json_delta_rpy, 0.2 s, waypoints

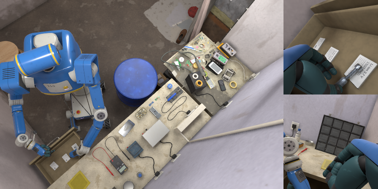R 518 -150 258, 12 62 -77, 82 38 43, 0, tips 21 44 80, 18 47 124, 6 44 75. L 553 -36 35, 0 0 -100, -27 96 0, 23, tips 15 -28 125, 21 -65 125, 4 -66 125. Base. Camera 649 387 1840, -27 11 -96, 18 98 6

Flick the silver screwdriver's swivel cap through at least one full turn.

{"right": {"position": {"x": 0.1, "y": -0.2, "z": -0.1}, "rotation": {"roll": 0.0, "pitch": -0.1, "yaw": -0.1}, "thumb": {"thumb_x": -0.1, "thumb_y": 0.0, "thumb_z": -0.1}, "index": {"index_x": -0.8, "index_y": 1.7, "index_z": 1.0}, "middle": {"middle_x": 0.0, "middle_y": 0.0, "middle_z": -0.1}}, "left": {"position": {"x": -0.4, "y": -0.5, "z": -5.8}, "rotation": {"roll": 0.1, "pitch": -0.2, "yaw": 0.1}, "thumb": {"thumb_x": -0.1, "thumb_y": 0.2, "thumb_z": 0.0}, "index": {"index_x": 0.0, "index_y": -0.2, "index_z": 0.8}, "middle": {"middle_x": 0.0, "middle_y": -0.1, "middle_z": -0.1}}, "base": {"forward": 0.6, "left": 0.0, "turn_left": 0.0}}
